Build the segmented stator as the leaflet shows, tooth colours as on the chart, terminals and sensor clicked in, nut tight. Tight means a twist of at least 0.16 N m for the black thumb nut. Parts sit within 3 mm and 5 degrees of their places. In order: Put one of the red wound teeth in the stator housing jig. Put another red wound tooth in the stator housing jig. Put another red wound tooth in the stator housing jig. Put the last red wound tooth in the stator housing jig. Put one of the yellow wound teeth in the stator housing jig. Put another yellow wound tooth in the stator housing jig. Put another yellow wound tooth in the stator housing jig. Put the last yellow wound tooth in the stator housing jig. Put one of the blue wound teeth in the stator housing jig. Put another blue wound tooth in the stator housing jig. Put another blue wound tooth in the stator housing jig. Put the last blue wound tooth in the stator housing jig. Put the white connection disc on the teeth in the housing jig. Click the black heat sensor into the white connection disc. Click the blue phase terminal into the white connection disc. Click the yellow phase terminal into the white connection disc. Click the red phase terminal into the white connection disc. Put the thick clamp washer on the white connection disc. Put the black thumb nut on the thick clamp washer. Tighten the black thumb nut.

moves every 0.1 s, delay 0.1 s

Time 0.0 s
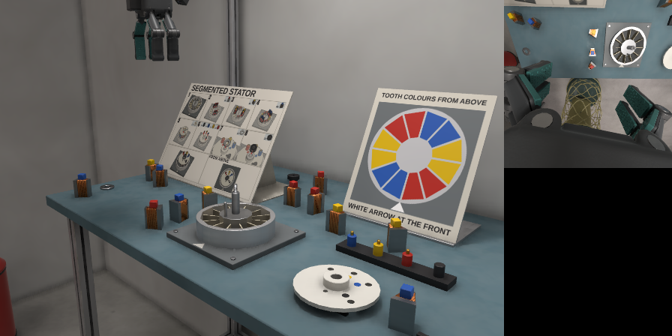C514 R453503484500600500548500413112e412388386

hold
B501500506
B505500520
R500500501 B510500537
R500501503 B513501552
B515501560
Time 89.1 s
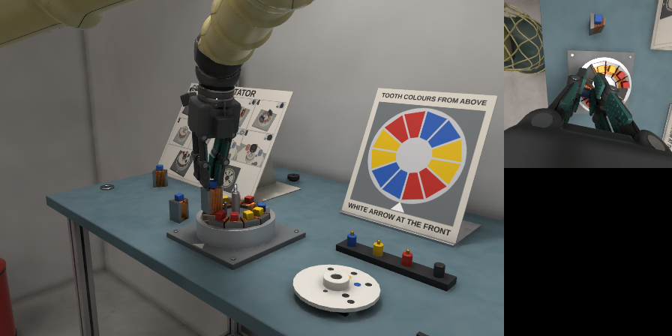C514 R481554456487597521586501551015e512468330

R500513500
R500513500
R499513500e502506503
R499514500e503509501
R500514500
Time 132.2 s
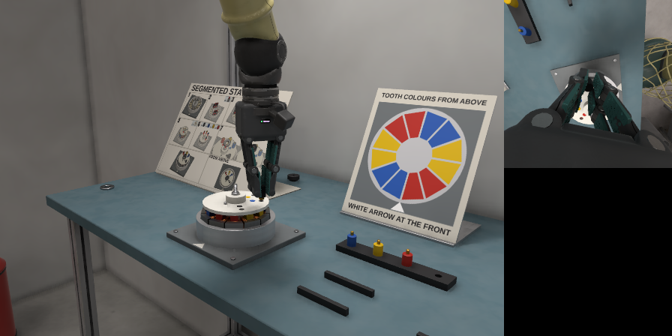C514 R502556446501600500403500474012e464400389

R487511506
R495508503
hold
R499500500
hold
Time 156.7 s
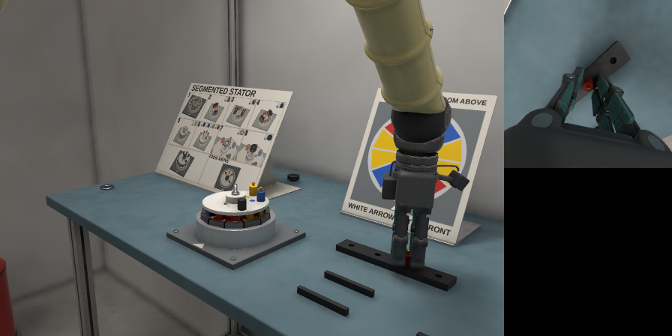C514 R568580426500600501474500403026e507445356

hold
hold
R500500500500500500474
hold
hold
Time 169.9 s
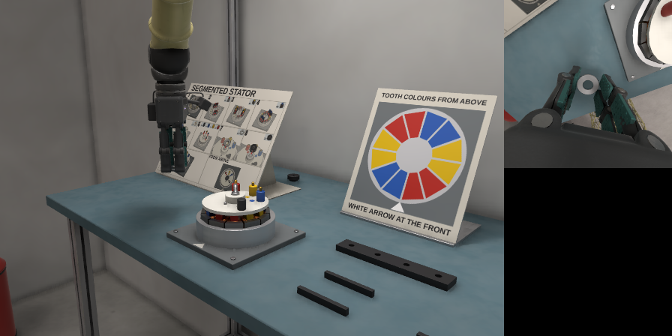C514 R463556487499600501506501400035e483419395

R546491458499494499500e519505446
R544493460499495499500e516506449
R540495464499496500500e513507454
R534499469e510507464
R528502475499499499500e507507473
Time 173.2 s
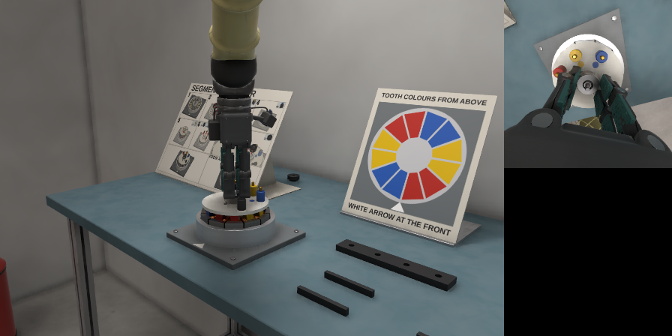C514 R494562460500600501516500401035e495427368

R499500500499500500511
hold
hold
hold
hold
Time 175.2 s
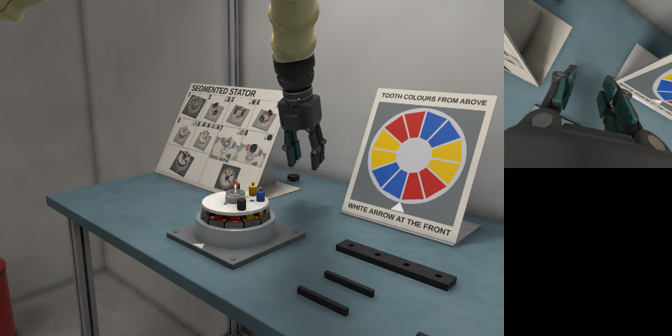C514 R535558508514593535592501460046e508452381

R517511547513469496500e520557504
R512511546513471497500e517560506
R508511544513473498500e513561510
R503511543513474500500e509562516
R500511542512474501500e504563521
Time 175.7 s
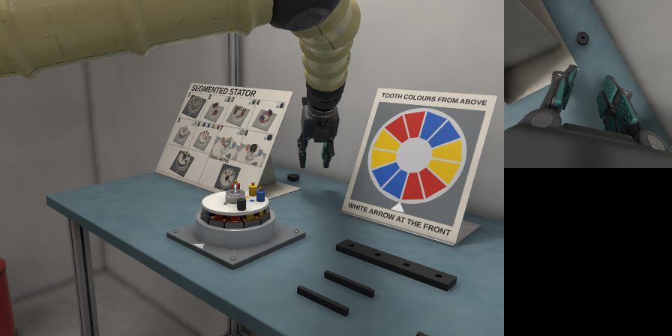C514 R540564533492582556599501513046e516484388

R496511540511476501500e499556530
R493510539510479502500e493548534
R488509538508483502500e489540539
R485509536506487502500
R484508534505491502500
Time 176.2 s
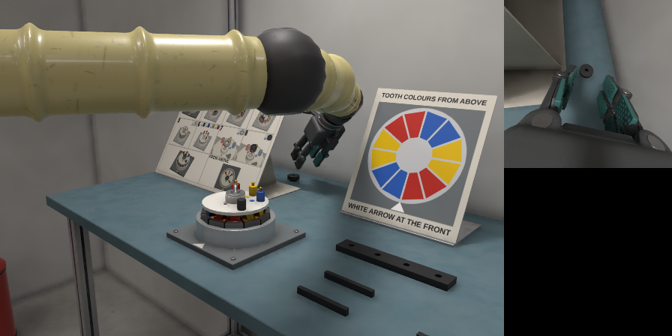C514 R536569553467573560588501547046e511507407

R484507531503495501500
R486506523501498500500
R489504515
R495503506
R498502502
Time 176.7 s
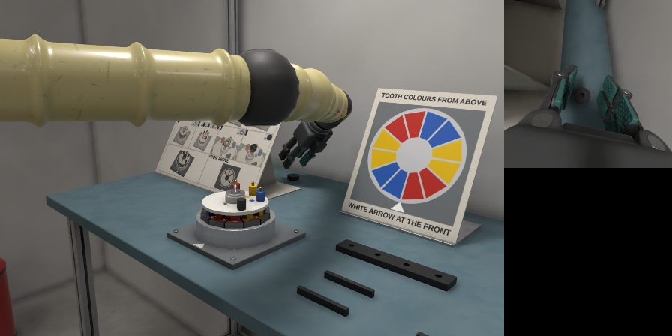C514 R530572563463571560586500552046e506511419

hold
hold
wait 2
R500500500
hold
hold
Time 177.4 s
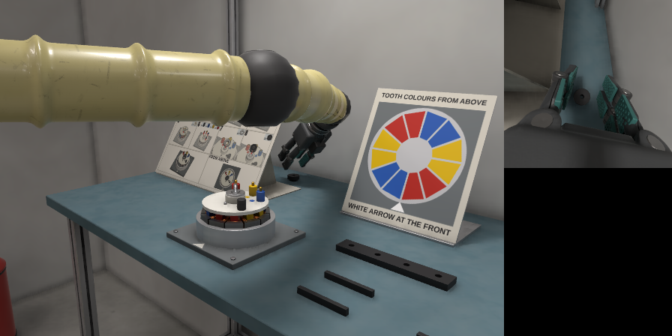C514 R530573564463571560586500552046e506512419

R499505500
R499510500
R499514500
R499514500
R500511500
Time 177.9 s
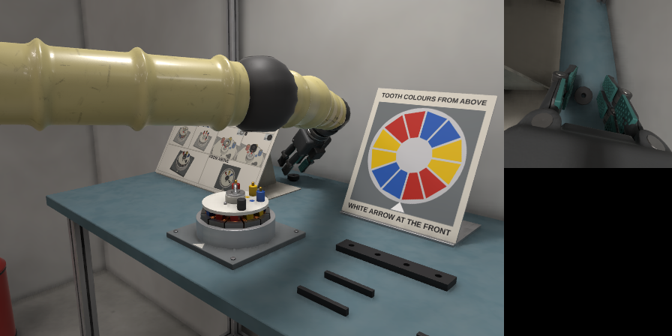C514 R530578563463571560586500552046e505514419

R500507500
R500504500
hold
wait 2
R499500500500500500460
R499500500500500500460
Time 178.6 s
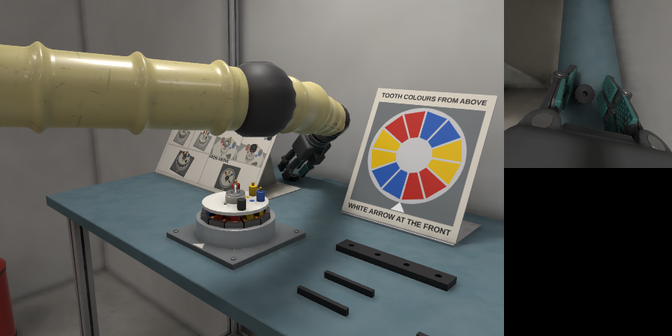C514 R530580563463571560586500552046e505516420

R500500500500500500460
R500499500500500500465
hold
hold
R500495500
R500485500e502496496
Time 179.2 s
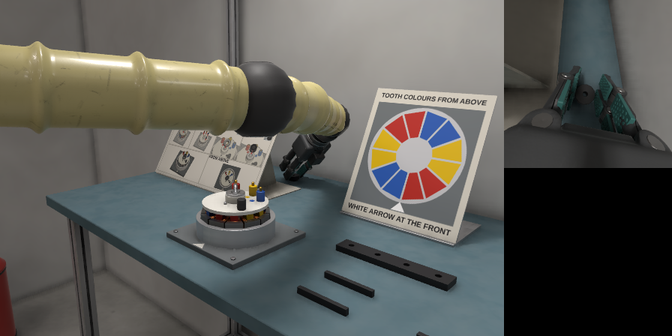C514 R530580564463571560586500552034e505515420

R501478495
R502475486500501500500
R504478477501502500500
R505486467500504500500
R504492462500505501500
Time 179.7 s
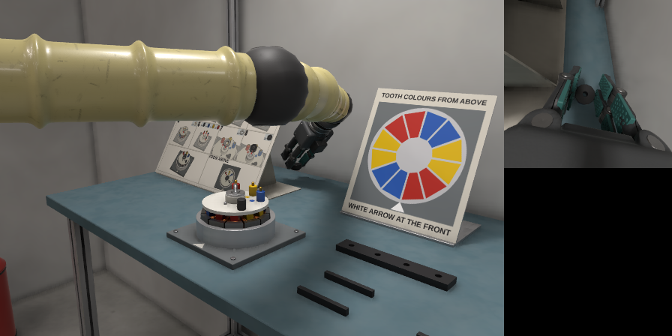C514 R531570556466571562587500549034e512508406

R503495460500506501500
R502497459500506501500
R501499459500505500500e511493454
R500501459500505500500
R498503458499505500500
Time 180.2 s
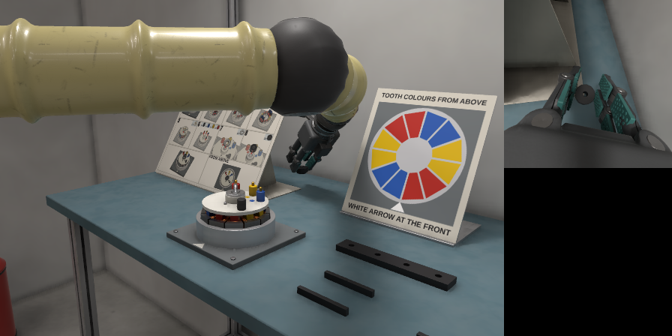C514 R533568532473570566593499538034e519502380

R497504457499504501500
R495504455500503501500
R493507454e501500453
R490510453e499502453
R489512457e498503459
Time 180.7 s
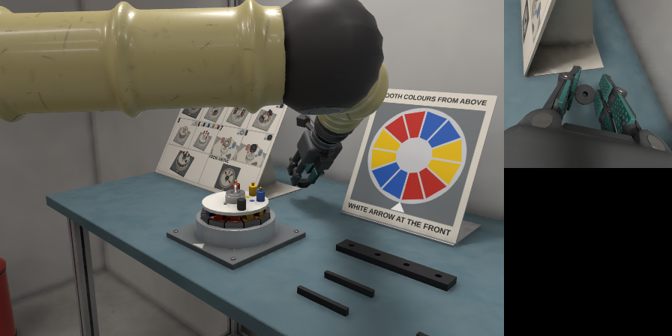C514 R531571510477570567594500533034e520499355

R488513465e497503465
R488515475e498506478
R492514485
R496511493
R497509498
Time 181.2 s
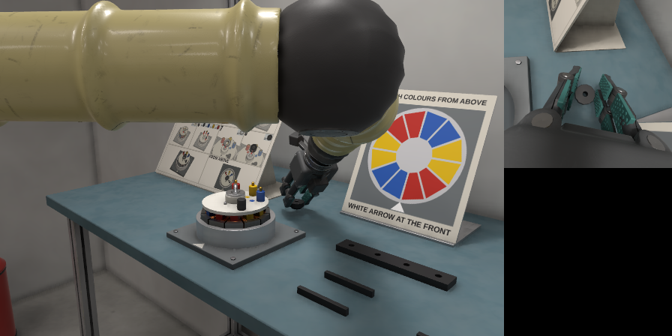C514 R526579495476570567594500533034e519501343

R499505500
hold
hold
hold
hold
R499500500500500500514
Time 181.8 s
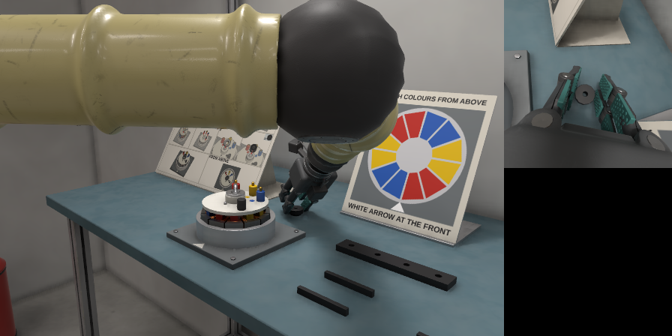C514 R526580495476570567594500533034e519502344

hold
hold
hold
R499498501498499499500
R499497501496496498500
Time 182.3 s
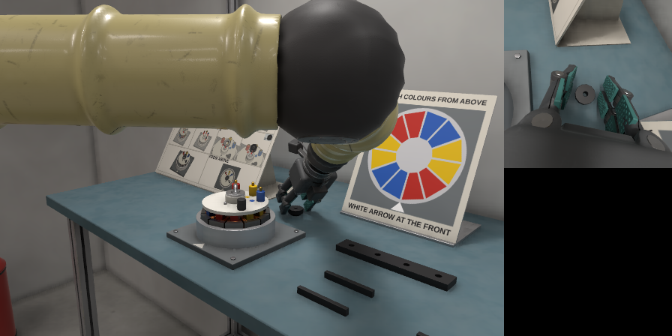C514 R526581495476571566594500534048e519501344

R499496501492490496500
R499497500488485494500
R499498501484480492500
R499500501482477489500
R499502500481475486500e499480544
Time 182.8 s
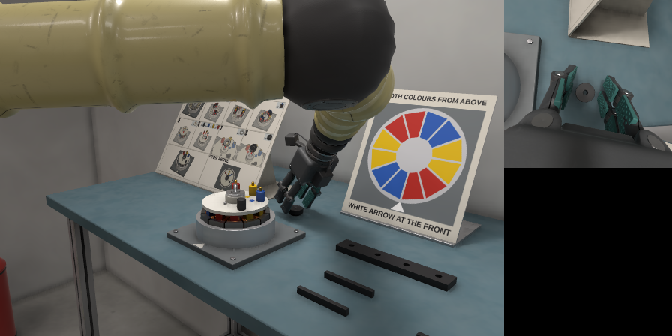C514 R525580495470587540580500560048e520494359

R500503499482474484500
R500504499484475483500
R500504499487476483500e496483535
R500504500489479484500
R501505499492483486500
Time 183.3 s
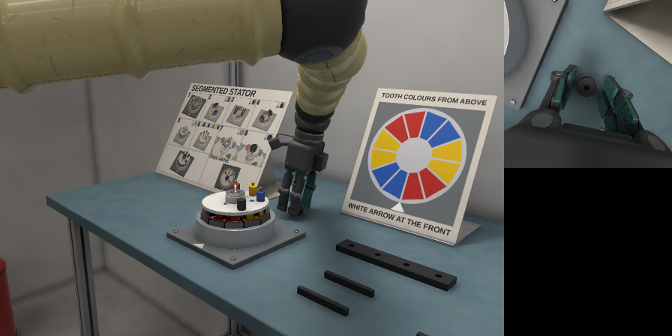C514 R526582494489599506546500589048e518485378

R501504500495488489500
R500501500497493493500
R500500500498496496500
hold
R499500500
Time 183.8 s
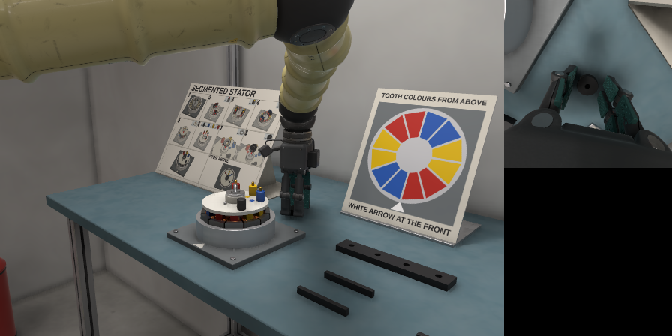C514 R526583494500600500533500594048e517481382

R499500500
hold
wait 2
R500499500500500500460
R500499500500500500460
R499500500500500500460
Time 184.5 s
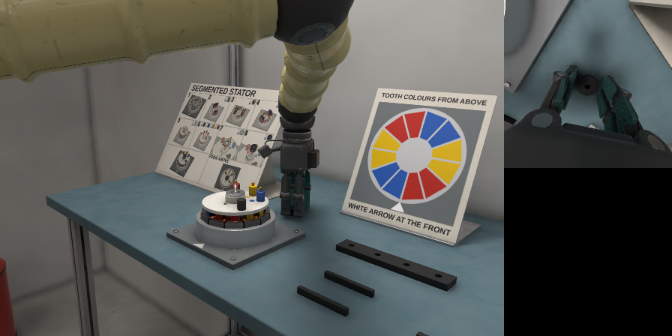C514 R526583494500600500533500594033e517481382

R499500500500500500490
R499499500500500500490
R499490500500500500490
R498478499500498500500e499491493
R492463493500488500500e500488484
R485455486500476500500
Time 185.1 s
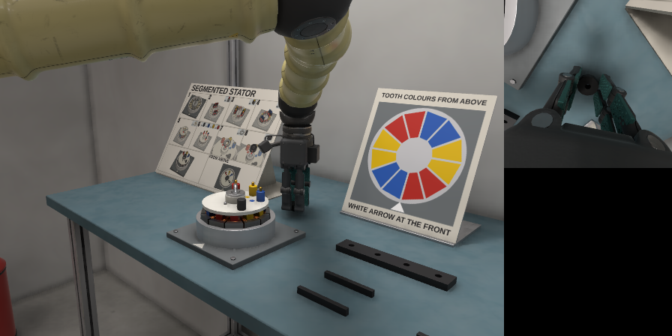C514 R525577493500600500530500595033e517478378

R478454478500466500500
R471459472499460501500e499485466
R468466468499457501500e499490464
R466472465499456501500e498492464
R464478464499457500500e498496464
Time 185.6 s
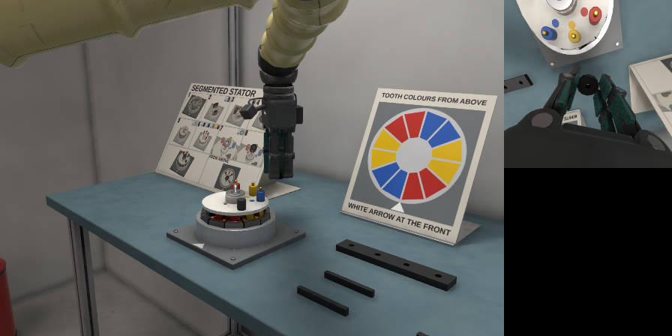C514 R512555479500600501463499593033e516469359

R463484464499460500500e498500465
R466493468499469501500e498501470
R471501473499480501500e498503477
R481508482499489501500e500506485
R490512490
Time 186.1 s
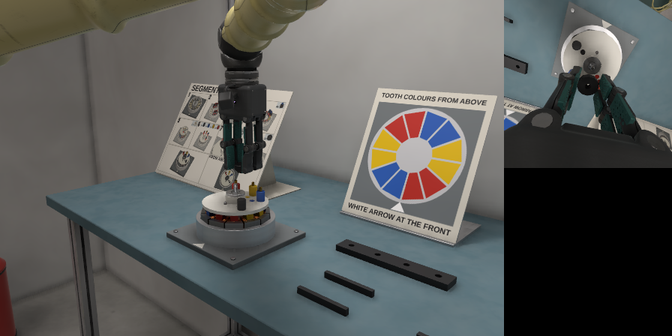C514 R495550462501600501419500558033e515470345

R496510496
hold
hold
hold
R500500501
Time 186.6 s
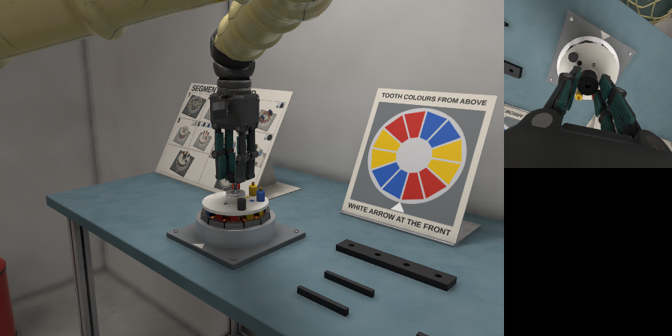C514 R494553460500600500418500557033e516471344

hold
hold
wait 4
R499500501
hold
hold
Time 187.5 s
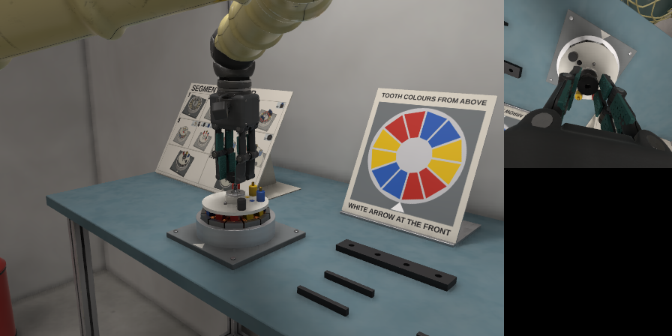C514 R494554461500600500418500557033e516471345

hold
R499500500
R499503500
R499505501
R499505501
R499505500
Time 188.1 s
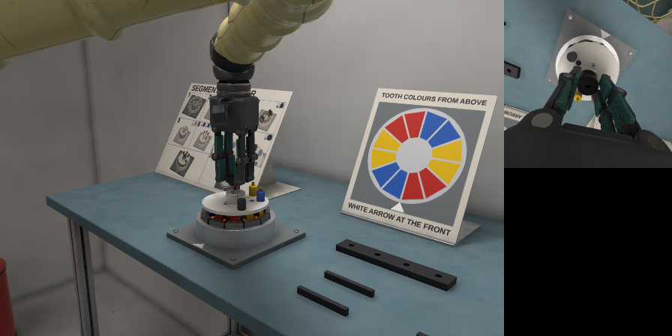C514 R493555461500600500418500557033e516472345

R499507500
R500500500
hold
R499496500
hold
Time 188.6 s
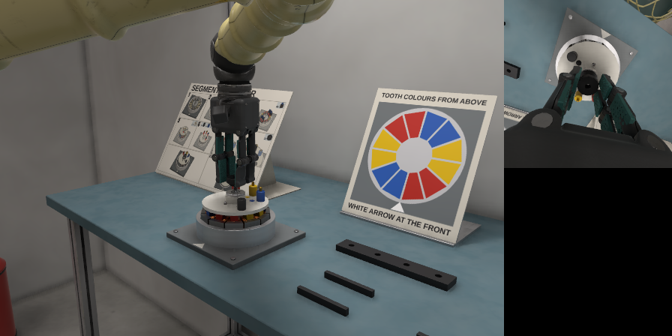C514 R493555461500600500418500557033e516472345

hold
hold
hold
R499501500
R499502500
R499503500
